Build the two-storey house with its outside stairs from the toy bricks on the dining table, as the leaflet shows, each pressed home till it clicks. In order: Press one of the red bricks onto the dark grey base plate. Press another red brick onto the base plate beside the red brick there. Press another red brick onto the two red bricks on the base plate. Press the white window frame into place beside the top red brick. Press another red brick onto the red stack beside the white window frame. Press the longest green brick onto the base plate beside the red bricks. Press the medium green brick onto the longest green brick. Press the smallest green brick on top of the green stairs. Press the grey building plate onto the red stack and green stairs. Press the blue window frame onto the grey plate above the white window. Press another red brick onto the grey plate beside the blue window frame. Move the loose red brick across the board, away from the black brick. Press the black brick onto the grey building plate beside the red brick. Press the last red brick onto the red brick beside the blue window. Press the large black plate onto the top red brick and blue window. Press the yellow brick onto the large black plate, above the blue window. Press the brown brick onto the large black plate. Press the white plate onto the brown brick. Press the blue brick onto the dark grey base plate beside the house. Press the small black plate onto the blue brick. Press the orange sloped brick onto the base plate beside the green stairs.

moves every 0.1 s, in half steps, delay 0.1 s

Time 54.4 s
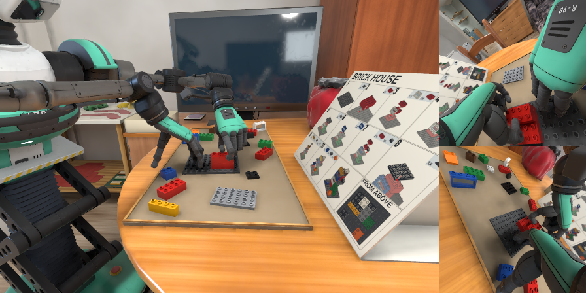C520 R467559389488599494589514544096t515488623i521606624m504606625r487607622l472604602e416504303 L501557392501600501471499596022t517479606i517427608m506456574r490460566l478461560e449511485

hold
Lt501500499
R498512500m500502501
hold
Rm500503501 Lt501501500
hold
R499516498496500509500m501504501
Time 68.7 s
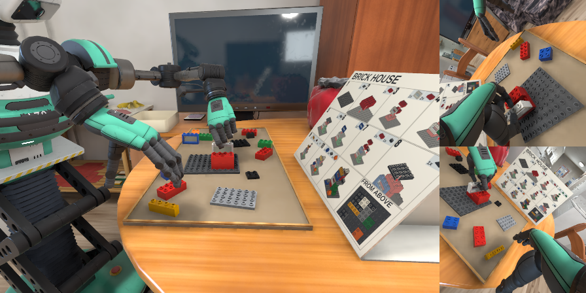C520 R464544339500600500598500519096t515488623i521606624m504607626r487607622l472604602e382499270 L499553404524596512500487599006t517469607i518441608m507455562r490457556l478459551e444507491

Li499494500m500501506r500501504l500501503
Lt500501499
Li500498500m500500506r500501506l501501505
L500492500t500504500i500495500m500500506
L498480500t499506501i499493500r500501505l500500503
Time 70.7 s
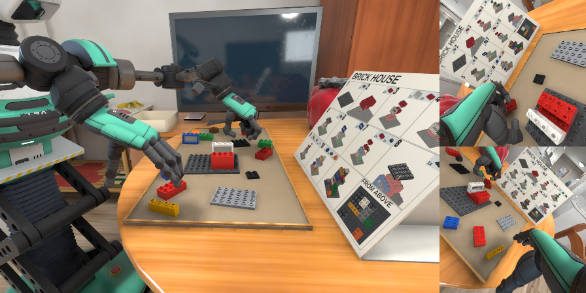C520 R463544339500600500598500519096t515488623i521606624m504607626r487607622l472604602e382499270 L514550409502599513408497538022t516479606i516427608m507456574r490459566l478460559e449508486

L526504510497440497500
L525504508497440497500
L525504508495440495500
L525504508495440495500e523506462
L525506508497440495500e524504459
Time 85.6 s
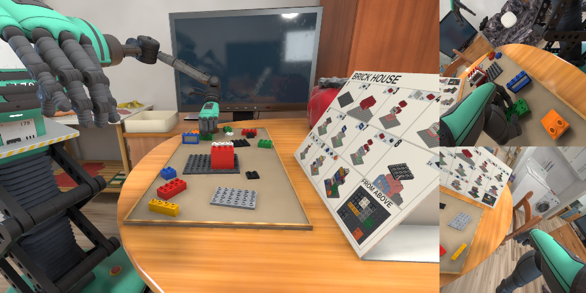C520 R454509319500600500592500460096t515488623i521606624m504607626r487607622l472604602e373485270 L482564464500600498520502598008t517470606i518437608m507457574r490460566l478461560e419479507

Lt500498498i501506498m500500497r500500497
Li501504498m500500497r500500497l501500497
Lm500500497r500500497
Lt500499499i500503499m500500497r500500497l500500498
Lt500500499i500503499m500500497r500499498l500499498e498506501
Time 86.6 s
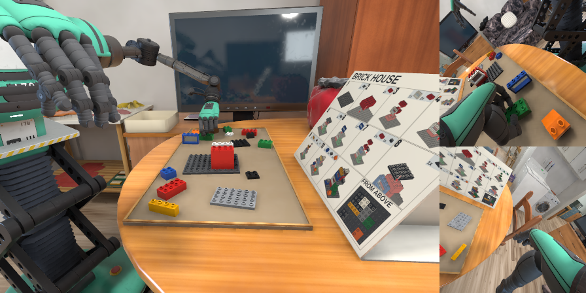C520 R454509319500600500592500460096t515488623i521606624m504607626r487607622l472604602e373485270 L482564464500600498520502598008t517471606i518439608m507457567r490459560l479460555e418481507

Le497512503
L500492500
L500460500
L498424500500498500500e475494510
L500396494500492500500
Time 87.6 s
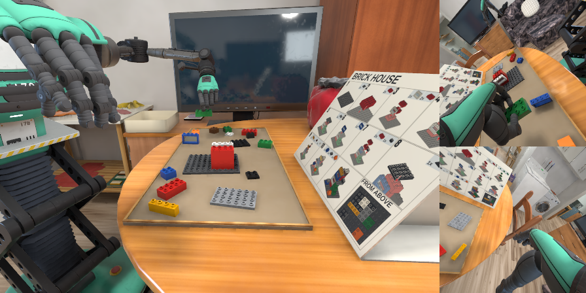C520 R454509318500600500592500460096t515488623i521606624m504607626r487607622l472604602e373485270 L482537458501600499491501600008t517470606i518438608m507456567r490458559l478460554e406479511

L498488460500434500500m500500498r500499498
L498494458500434500500t500497498i501505498m500500498l500500499
L498498458500436500500r500499498e477478500
L498500458500436500500m500500498l500500499
L500498459500436498500
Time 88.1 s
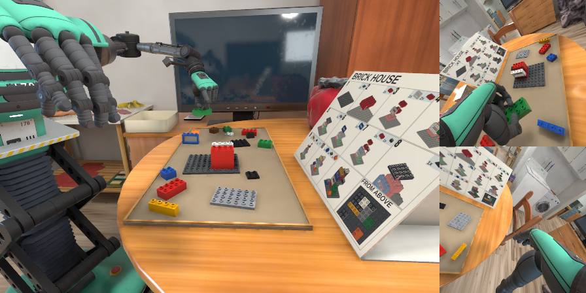C520 R454509318500600500592500460096t515488623i521606624m504607626r487607622l472604602e373485270 L481535448500600499439501579008t518470607i518438608m507455564r490457557l478459552e398474511

L498500458500436500500
L498500458500434500500
L498500458500434500500
L500500459500434498500
L502500459500434498500
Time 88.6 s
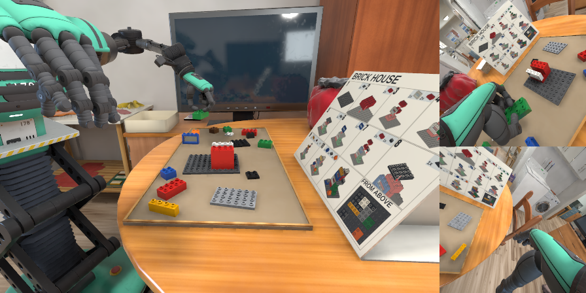C520 R454509318500600500592500460096t515488623i521606624m504607626r487607622l472604602e373485270 L481535439500600500408500540008t518470607i518438608m507456563r490457556l478459551e402470510

L502498459500434498500
L500498459500434500500
L498500458502434500500
L498500458502434500500
L498500458502436500500e608572422
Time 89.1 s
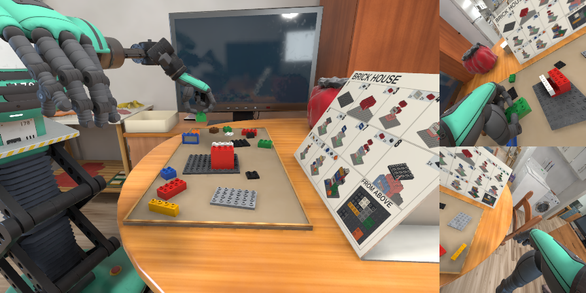C520 R454509319500600500592500460096t515488623i521606624m504607626r487607622l472604602e373485270 L481535427502600500402501479008t518470607i518438608m507456563r490457556l478459551e423483505

L498500458502438500500
L501500465504450501500
L499502473501460502500e554504441
L497502479501466502500e544458455
L499498479502464500500t499498498i501506497m500499500e543430453
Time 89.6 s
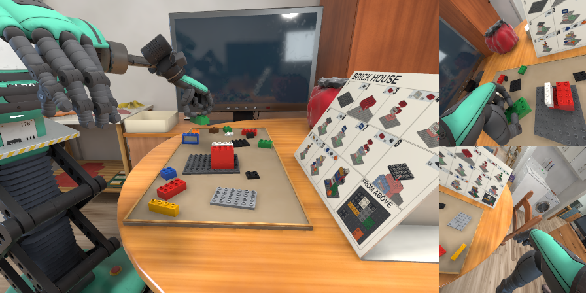C520 R454509318500600500592500460096t515488623i521606624m504607626r487607622l472604602e373485270 L481535419501600500419501441007t518470607i518438608m507456563r490457556l478459551e444495488

L499498473502456500500t499497498e546422439
L500498467500446500500e545422429
L501504463500438500500e541436420
L502508461500436500500e534450414
L500520459500436500500e528458412
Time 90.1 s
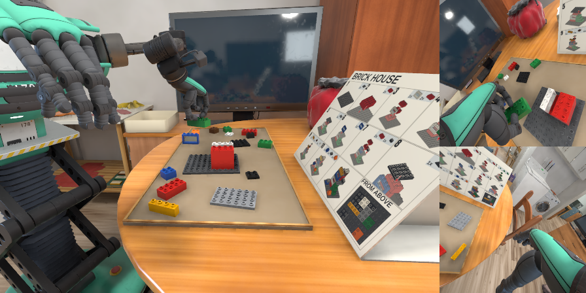C520 R454509318500600500592500460096t515488623i521606624m504607626r487607622l472604602e373485270 L481536411501600501455501411008t518470607i518438608m507455563r490457556l478459551e455478472

L497534462500440500500e522470419
L499536473500458500500e515486442
L500534485500476500500e508498469
L500532494500488500500e505504481
L499532496500490500500t499499499i500505498
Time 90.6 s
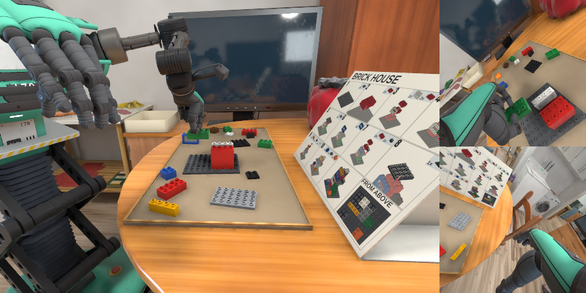C520 R454510318500600500592500460096t515488623i521606624m504607626r487607622l472604602e373485270 L481544404501600502491502400008t518470607i518438608m507455563r490457556l478459551e460472455

L497534489498492501500t499501499i500503498m500501502r500500501l501500501e504496476
L495536486500492502500m500501503r500501502l501500502e495438445
L501538496500492500500m500501503r500501503l501501502e484414432
L507544504t499498499e487438439
L503544505t500497499i501503499e496482460
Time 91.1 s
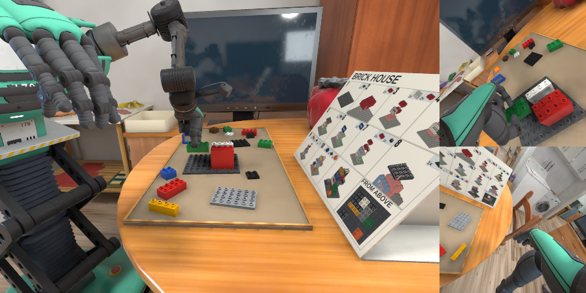C520 R454509318500600500592500460096t515488623i521606624m504607626r487607622l472604602e373485270 L480553402500600502499502400008t518471606i518439607m507456566r490458559l479459553e460463445

L500530502r500500499l500500499e499496479
L500514500498500500500t500497498i501504498m500500498r500499498l500499499e500500492
L500506500t499499499i500503499m500500499e499498496
Lt500500499m500500501r500500501e500500500
L500500500l501501501
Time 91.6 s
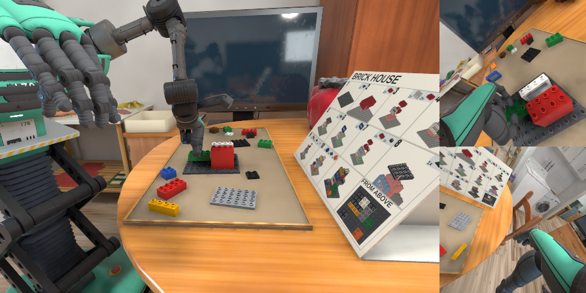C520 R454510318500600500592500460096t515488623i521606624m504607626r487607622l472604602e373485270 L481559402500600501499501400008t517470607i518438608m507456565r490457558l478459552e459461439

L500498500m500500502r500501502
Ll500501501
hold
hold
L504504501502502499500
L508510502502504499500e506514501
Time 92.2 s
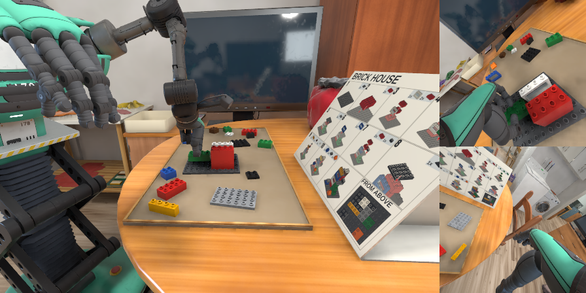C520 R454509318500600500592500460096t515488623i521606624m504607626r487607622l472604602e373485270 L481559402500600501499501400008t518471606i518439608m507456567r490459560l478460554e459461439

L508512502e507522506
L504510501e505518512
L502506499e504514509
Le504514509
L502500500
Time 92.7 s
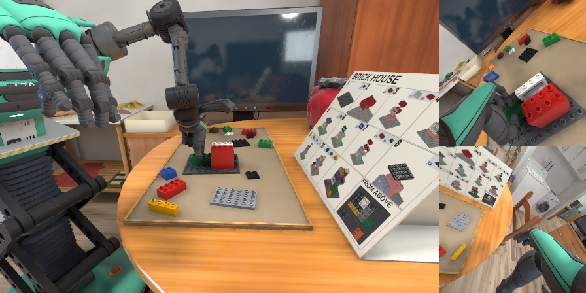C520 R454509319500600500592500460096t515488623i521606624m504607626r487607622l472604602e373485270 L482562402501600502497502400008t518471606i518439608m507456567r490459560l478460554e460465440

L501502504e503512513
L501500502t500498499
L500502498t500499499
L498502500t500498499e498492491
L498504501t500499499e498490493
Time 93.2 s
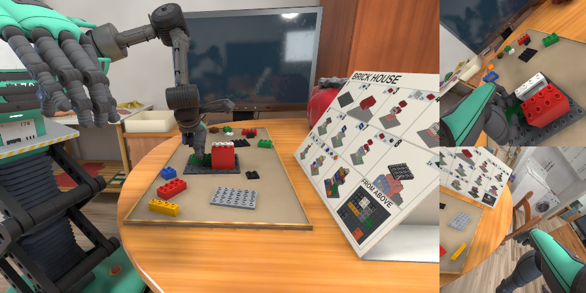C520 R454509318500600500592500460096t515488623i521606624m504607626r487607622l472604602e373485270 L482562402501600502497502400008t518470606i518438608m507456567r490459560l478460554e461467441

L497512503l501499500e498490485
L498522501498500500500t500498499i501504498m500500499r500500499e499494481
L498530501m500500498r500499498l500499499e499496481
L497536503498500501500t500497499i501506499m500500497l500499498e500502484
L499532504r500499498
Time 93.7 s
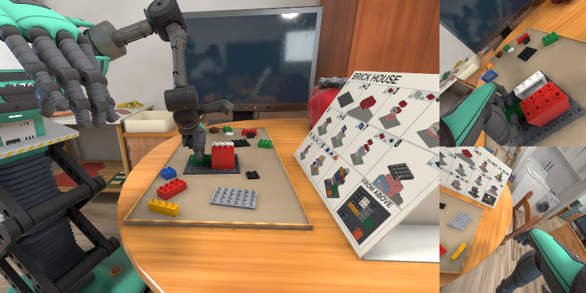C520 R453509318500600500592500460096t515488623i521606624m504607626r487607622l472604602e373485270 L482563402502600501497501400008t518469605i518437606m507456566r490458559l478459553e460464438

Lm500499498r500499498
Ll500500499
hold
hold
L497520505501500504500t500499500i500504500
L497510503503500503500t500500501i500501500e504512501
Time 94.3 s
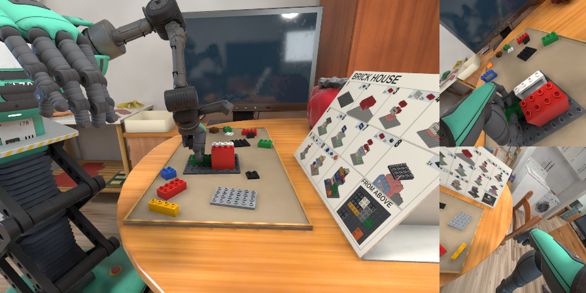C520 R453509318500600500592500460096t515488623i521606624m504607626r487607622l472604602e373485270 L482563402502600500497501400008t518469604i518437606m507455563r490457556l478458551e460463437

L497500503t500501500i500499500e504512509
L497492503t500502501i500498500e502508515
L497490503t500503500i500497500e501504511
Lt499504500i499497500m500500501r500500501l500500501
Lt499506501i499495501m500501505r500500503l500500503
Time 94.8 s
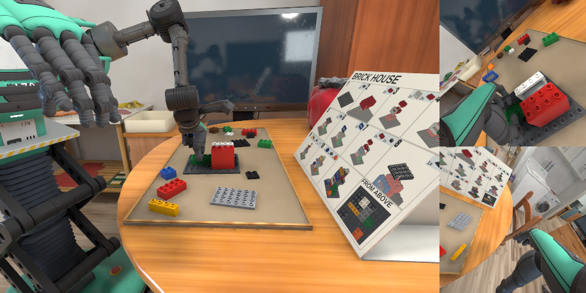C520 R454509318500600500592500460096t515488623i521606624m504607626r487607622l472604602e373484270 L482562402501600502497502400010t518471605i518435606m507455563r490457556l478458551e460464439

Lt499505501m500502507r500502506l500501503
Li500497501m500501507r500501503l501502505
Li500498501m499500505r500503504
L500498502m499500504r500502504l500500503
L500488500l500500502e501506511
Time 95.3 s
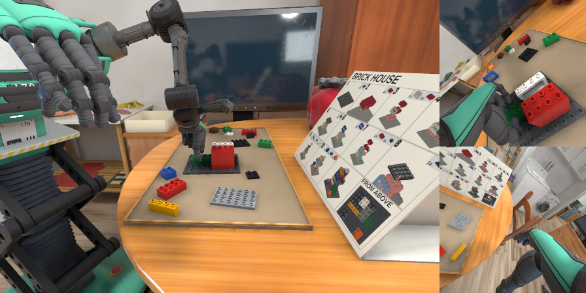C520 R454509318500600500592500460096t515488623i521606624m504607626r487607622l472604602e373485270 L482562402501600502497502400019t517477606i517429607m506457572r490459562l479460557e460465439

L500472500t500500501m500500501e500504523
L507452504r500499501
L517440513500504500500l501500501
L546446530500508502500
L571464547500514502500e495500544
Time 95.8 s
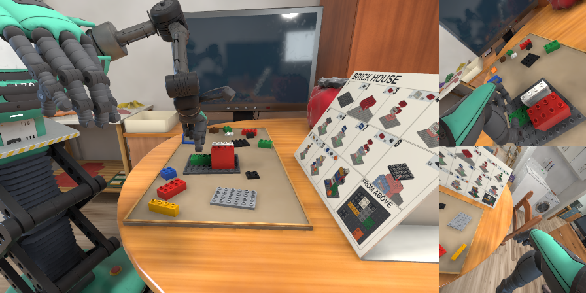C520 R454509318500600500592500460096t515488623i521606624m504607626r487607622l472604602e373485270 L483555403501600502497502400019t517477607i517429608m506457574r490460565l478460559e459463445

L589482557500516502500e499520551
L593494558500516500500e502532548
Re500502500 L594498561500516498500e500532539
L592502560502518499500e499534535
R500496500 L593498558500518498500e499530529
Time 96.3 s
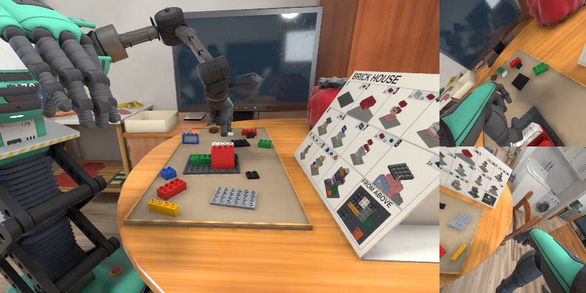C520 R454509319500600500592500460096t515488623i521606624m504607626r487607622l472604602e373485270 L502548415500600501485501401019t517477607i517429608m506457574r490460566l479460559e459467456

L592504560500518500500e500534523
L594504561500518500500e501526513
L593508558500518498500e505532505
L588518553500516498500e507538496
L575534548500514498500
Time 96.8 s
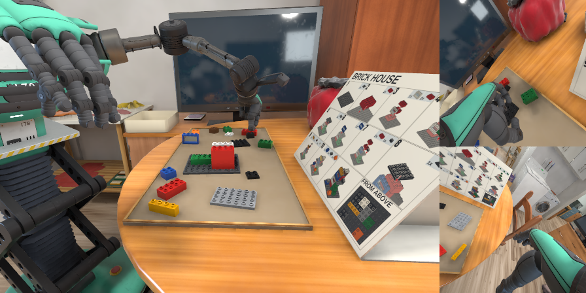C520 R454509319500600500592500460096t515488623i521606624m504607626r487607622l472604602e373485270 L528549432500600502469501405019t517477607i517429608m506457574r490460566l479460559e459474461

L548548531500510498500
L523552514
L506540501
L500522498
L500510498
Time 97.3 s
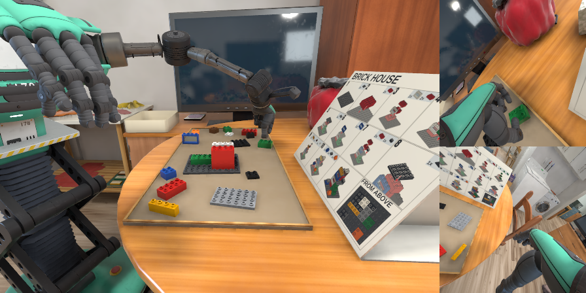C520 R454509319500600500592500460096t515488623i521606624m504607626r487607622l472604602e373485270 L539559439500600502462502407019t517477607i517429608m506457574r490460566l479460559e461482457

L500506500
hold
L500502500
hold
hold
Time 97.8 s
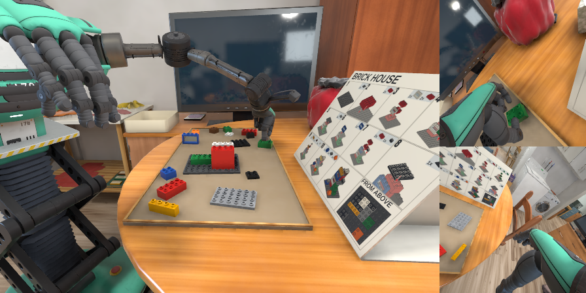C520 R454509319500600500592500460096t515488623i521606624m504607626r487607622l472604602e373485270 L539561439500600502462502407019t517477607i517429608m506457574r490460566l479460559e461483457

hold
L498510500t500495500i500505500
L498518500
L498520500i500505500
L500514500t501498500i501505500
Li501505500
